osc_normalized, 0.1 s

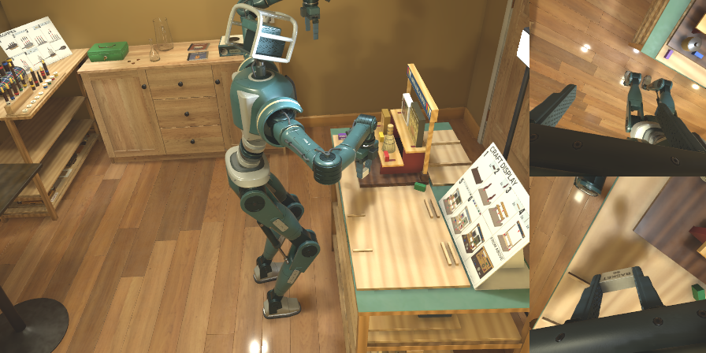R 327 -320 955, 0 0 -100, 84 55 0, 41. L 332 334 1273, 0 0 -100, 0 -100 0, 110. Base. Camera -252 -1645 2014, 12 80 -59, 97 -21 -9

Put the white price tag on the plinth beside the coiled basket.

[0.054, 0.131, -0.035, 0.002, -0.003, 0.180, 0.35, 0.000, 0.000, 0.000, 0.000, 0.000, 0.000, -1.00, 0.000, 0.000, 0.000]
